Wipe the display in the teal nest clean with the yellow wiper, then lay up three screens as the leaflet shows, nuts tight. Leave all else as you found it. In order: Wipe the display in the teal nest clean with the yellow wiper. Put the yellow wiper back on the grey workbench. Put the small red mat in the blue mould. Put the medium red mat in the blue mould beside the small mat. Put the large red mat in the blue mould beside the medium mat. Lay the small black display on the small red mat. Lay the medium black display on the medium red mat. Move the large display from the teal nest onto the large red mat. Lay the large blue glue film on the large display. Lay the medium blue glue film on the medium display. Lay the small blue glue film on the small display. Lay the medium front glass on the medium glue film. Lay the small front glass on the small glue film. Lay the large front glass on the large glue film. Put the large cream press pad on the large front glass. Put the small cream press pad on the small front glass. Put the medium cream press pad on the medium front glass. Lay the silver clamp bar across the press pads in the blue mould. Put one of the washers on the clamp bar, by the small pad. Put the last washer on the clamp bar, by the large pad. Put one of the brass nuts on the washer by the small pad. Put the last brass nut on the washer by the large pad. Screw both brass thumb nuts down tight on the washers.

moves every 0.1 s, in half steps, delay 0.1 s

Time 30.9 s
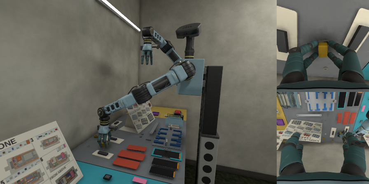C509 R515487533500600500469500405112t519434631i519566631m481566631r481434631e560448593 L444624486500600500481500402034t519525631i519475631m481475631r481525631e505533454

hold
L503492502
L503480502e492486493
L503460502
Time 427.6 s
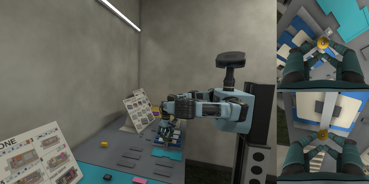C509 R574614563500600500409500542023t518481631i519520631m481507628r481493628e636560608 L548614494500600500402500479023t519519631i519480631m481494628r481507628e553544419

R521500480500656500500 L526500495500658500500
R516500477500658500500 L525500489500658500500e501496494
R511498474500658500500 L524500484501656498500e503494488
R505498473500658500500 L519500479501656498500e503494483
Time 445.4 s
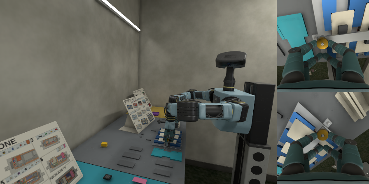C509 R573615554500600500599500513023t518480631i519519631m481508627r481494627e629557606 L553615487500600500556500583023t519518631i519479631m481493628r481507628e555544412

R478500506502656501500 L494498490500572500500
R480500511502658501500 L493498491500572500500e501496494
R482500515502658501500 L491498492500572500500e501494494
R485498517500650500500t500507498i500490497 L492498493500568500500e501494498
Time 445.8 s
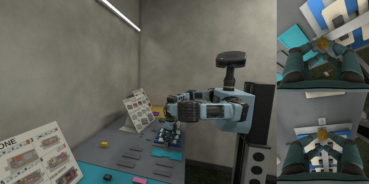C509 R569615555500600500581500441023t518480631i519519631m481508627r481494627e627558605 L552615486500600500581500559023t519519631i519479631m481493628r481507628e555544411

R492498514500610500500t500502499i500497499 L493498496502550501500
R498500508500560500500t500499500i500501500m500501500r500499500
R504498498502490501500t500497500i500503500m500503500r500497500
R508498491501434503500t500495500i500505500m500506501r500494501 L501498498500504500500
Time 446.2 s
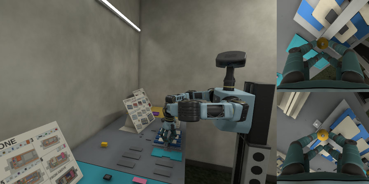C509 R568615557500600500539500408027t518479631i519521631m481509627r481493627e627559605 L551615485500600500594500535023t519519631i519480631m481493628r481507628e555544410

R511500486500398500500t500493500i500507500m500512502r500486502
R514500485500384500500t500497500i500503500m500513503r500486503e499492502
R517500487500380500500i500501500m500511503r500488503
R519498488500382500500t501506500i500494500m500499502r500501502
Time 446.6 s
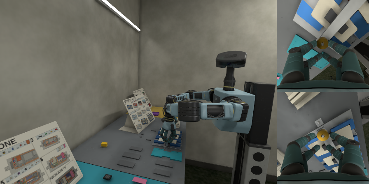C509 R569615555500600500584500445037t518474631i519526631m481522630r481479630e627558605 L551615485500600500594500534023t519519631i519480631m481493628r481507628e555544410

R516498493500398500500t501510500i500490500m500497501r500503501
R515498495500420500500t500505500i500495500m500496500r500504500
R511500497500450500500t499500500i500495500m500496500r500503500
R507500500500474500500t500503499i500495498m500496499r500504499
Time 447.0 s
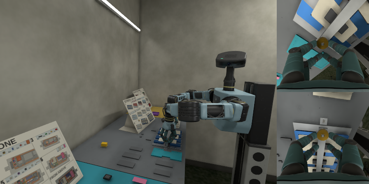C509 R571615554500600500600500491026t518479631i519521632m481519631r481482631e628558605 L551615485500600500594500534023t519519631i519480631m481493628r481507628e555544410

Rt500507498i500491497m500492497r500508497
Rt500511496i500487495m500489495r500512495
Rt500510497
Rt500510497i500487496m500494498r500506498
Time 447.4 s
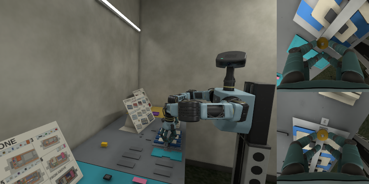C509 R572615554500600500600500496024t518480631i519520631m481510628r481491628e628558606 L551615485500600500594500535023t519519631i519480631m481493628r481507628e555544410

hold
R501498498500506500500t500513496i500482493m500494498r500506498 L500498500500506500500t499488496i500518493m500508496r500492496
R496498500500540500500t500523490i500467483m500480489r500519489 L496498500500536500500t499478491i500533484m500521487r500479487
R489498503500578500500t500532482i500455469m500468476r500531476 L489498498500570500500t500469482i500545469m500533473r500467473
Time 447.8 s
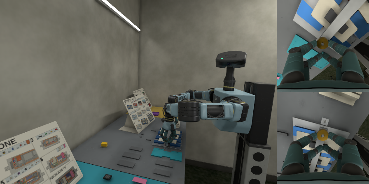C509 R571615554500600500600500490022t518481631i519519631m481506627r481495627e628558605 L550615485500600500595500530022t519518631i519480631m481494627r481505627e555544411

R485498505500608500500t500532481i500455467m500469475r500531475 L485498498502598501500t500468482i500545468m500533473r500467473
R486498508500620500500t500533482i500454467m500469475e493500496 L482498499502610501500t500468481i500546467r500467472e502498501
R487498511500626500500r500531475 L482498503502616501500m500533473e499494506
R487498513502626501500 L482498508502616501500t500468482
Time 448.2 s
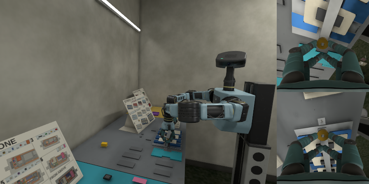C509 R569615555501600500575499434021t518482630i519519631m481505626r481495626e627559605 L548615485500600500597500474021t519517630i519481631m481495627r481505627e555544410

R491498516502628501500 L482498510500616500500
R494498518502626501500 L486498512500614500500
R497498517500612500500 L487498513500606500500
R501498514500596500500 L492498514502594501500e496500514
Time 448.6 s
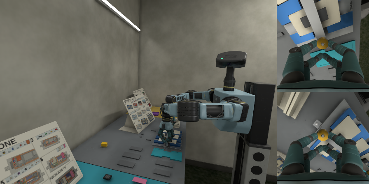C509 R567615558500600500516500401021t518482630i519519631m481505626r481495626e628560605 L545615487500600500562499422021t519518630i519481631m481495627r481505627e555545412

R502498513500584500500 L494498515502586501500e496498514
R503498511502578501500 L494498515502580501500e496496519
R505498512502576501500 L496498514500580500500
R506498510500576500500 L498498515500578500500
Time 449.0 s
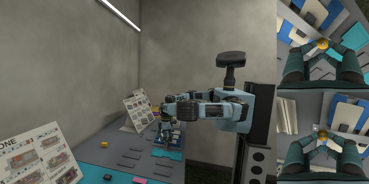C509 R567615560500600500471500404021t518482630i519519631m481505626r481495626e629560605 L544615488500600500520500402020t519518630i519481631m481495627r481505627e554544414

R507498511500576500500 L500498516500578500500
R508498510500576500500e507494504 L502496517502578501500
R508498510500574500500t501532482i499454466 L503496515502580501500
R509498508500574500500 L504498516502580501500e497496517
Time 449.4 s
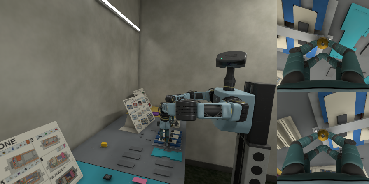C509 R568615562500600500434500425021t518482630i519519631m481505626r481495626e631560606 L544615491500600500477500403020t519518630i519481631m481495627r481505627e554545416

R512498507500576500500 L507498516500580500500
R512498507500576500500 L508498514500578500500
R513498505500576500500 L508496514500578500500
R513498505501576498500 L511496513500580500500
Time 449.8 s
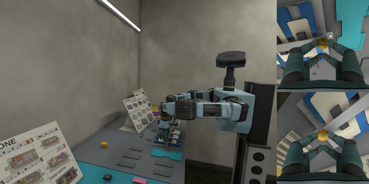C509 R570615563500600500412499453021t518482630i519519631m481505626r481495626e633559607 L545615492500600500442500418020t520517630i519481631m481495627r481505627e554544418

R514498504501576498500 L512498512500580500500
R513498501500576500500 L514498511501580498500
R514498499500576500500 L516498509501580498500e499500506
R514498499500574500500 L515498506500578500500e500494504
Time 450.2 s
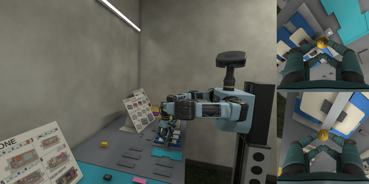C509 R572615564500600500400500493021t518482630i519518631m481505626r481495626e635560608 L546615494500600500413500450020t520517630i519481631m481495627r481505627e553545419

R512498500500560500500 L514498504500566500500
R510498499500546500500 L512498503500550500500
R501498498500494500500i499454466 L501498498500492500500
R498498499500480500500t501532483i499454466
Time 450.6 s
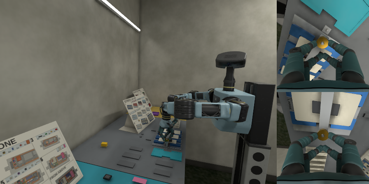C509 R573615564500600500403500524021t518482630i519519631m481505626r481495626e636561608 L548615495500600500402500480021t521518630i519481631m481495627r481505627e553545420

Ri499454466
Ri499454466
Ri499454466
R501500498500502500500i499454466 L502500501500504500500
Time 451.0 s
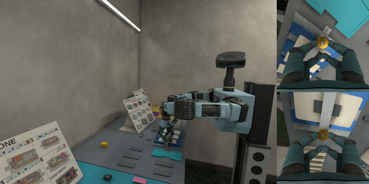C509 R573615564500600500401500514021t519482630i519519631m481505626r481495626e635561608 L547615494500600500405500469021t520517630i519481631m481495627r481505627e553545420

R504498498500512500500i499454466 L504500500500514500500
R506498497500524500500i499454466 L506498501500526500500
R506498497500534500500i499454465 L506498501500534500500
R509500496500538500500i499454466 L509498501500536500500t498468482i501546467
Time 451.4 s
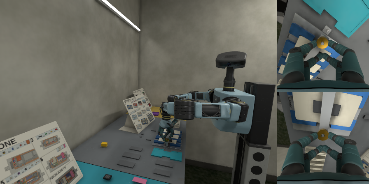C509 R573615564500600500402500521021t518482630i519519631m481505626r481495626e636561608 L547615495500600500403500477021t520517630i519481631m481495627r481505627e553545420

R509500496500540500500i499454466 L507498500500528500500i501546467
R508498495500540500500i498454465 Li502546467
R506498497500530500500t501531483i498454465 Li502546466
Ri498454465 Li502546466
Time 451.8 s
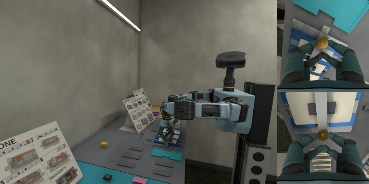C509 R574615563500600500409499542021t518482630i519519631m481505626r481495626e636561608 L548615495500600500401500489021t521518630i519480631m481495627r481505627e553545420

Ri498454465 Li502546466
Ri498454465 Li502546466
Ri498454465 Li502546466
Ri498454465 Li502546466
R504498498500510500500i498454465e498496499 Li502546466
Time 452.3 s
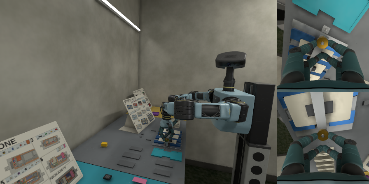C509 R574615563500600500410499544021t518482630i519519631m481505626r481495626e636561608 L548615495500600500401500489021t520518630i519480631m481495627r481505627e553545420

R505498499500524500500i498454465e500494500 Li502546466
R506500497500528500500i498454465 Li502546466
R505500499500522500500i498454465 Li502546466
Ri498454465 Li503546466
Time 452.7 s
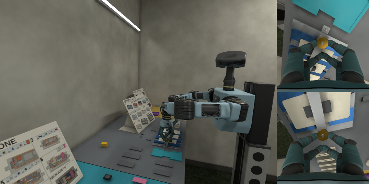C509 R574615563499600500415499553021t517482630i519519631m481505626r481495626e636561608 L548615495500600500401500489021t520518630i519480631m481495627r481505627e553545420

Ri498453465 Li503546466
R503498499i498453465 Li503546466
Ri497453465 Li503546466
Rt501525488i498462476m500475482r500525482 Lt498475488i502538478m500526481r500473481
Rt501509497i499485495m500491495r500509495 Lt499491497i501514495m500510495r500490495
Rt500499500i500501500m500501500r500499500 Lt500501500i500499500m500499500r500501500
Rt500497500i500503500m500503500r500497500 Lt500503500i500497500m500497500r500503500
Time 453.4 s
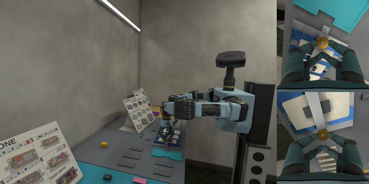C509 R575615563500600500416500555025t517480630i519522631m481507627r481494627e637561608 L548615495500600500401500490025t521520631i519478631m481493628r481507628e553545420

Rt500495500i500504500m500504500r500496500 Lt500504500i500495500m500496500r500504500
Rt501489501i500509500m500516503r500483503 Lt499511500i500489500m500483502r500517502
Rm500518504r500482504 Lt498511500i500492500m500482503r500518503
Rt501496501i500504500m500516503r500484503 L501500498t498505501i500497500m500484503r500516503
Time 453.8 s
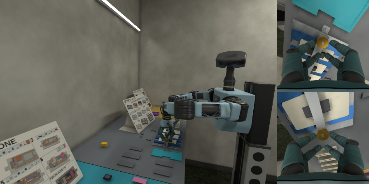C509 R575615563500600500417500556041t518471631i519528631m481519629r481481629e637561608 L548615495500600500400500491043t520529631i519470631m481481629r481519630e553545420

Lt499500500r500509501
Rm500505501r500495501 Lm500495501
R501498498 L501498498t500499500r500503500
R501484498 L501484498m500498500
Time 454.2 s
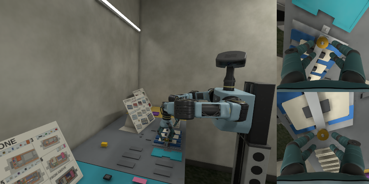C509 R575615563500600500417500556042t518471631i519529631m481528631r481472631e636561608 L548615495500600500400500491043t519529631i519471631m481472631r481528631e553545420

R503468499m500501500r500499500 L501466498
R505440499r500499500 L504440498
R511418502 L508418491
R532406509 L519406472e510456467
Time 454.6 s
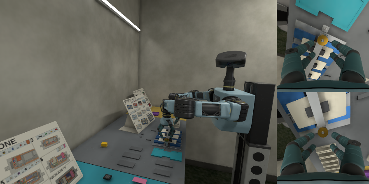C509 R575605563499600500417499556042t518471631i519529631m481529631r481471631e637558608 L549606494500600500400500491042t519529631i519471631m481471631r481529631e554542419

R554404518 L532404449
R572410524 L542410437
R574420525 L543418435
R561438519 L534438446
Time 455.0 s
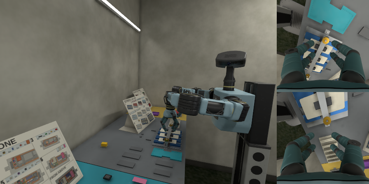C509 R584593566498600500417499556042t518471631i519529631m481529631r481471631e645552611 L554593486499600500400499491042t519529631i519471631m481471631r481529631e557535410

R543458514 L525456461
R525476508 L514476476
L507488488
hold
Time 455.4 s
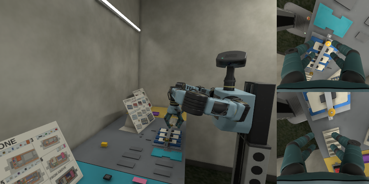C509 R590587569499600500417499556042t518471631i519529631m481529631r481471631e650550612 L557587481500600500400500491042t519529631i519471631m481471631r481529631e559534405

hold
hold
hold
hold
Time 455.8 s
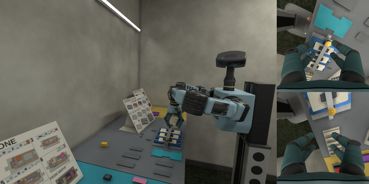C509 R590587569500600500417500556042t518471631i519529631m481529631r481471631e650550612 L557587481500600500400500491042t519529631i519471631m481471631r481529631e559533405

hold
hold
hold
hold
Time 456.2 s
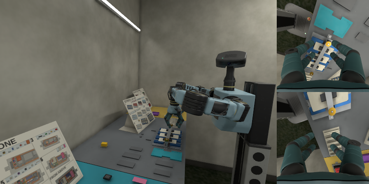C509 R590587569500600500417500556042t518471631i519529631m481529631r481471631e650550612 L557587481500600499400500491042t519529631i519471631m481471631r481529631e559533405

hold
hold
hold
hold
hold
hold
R501498498
done
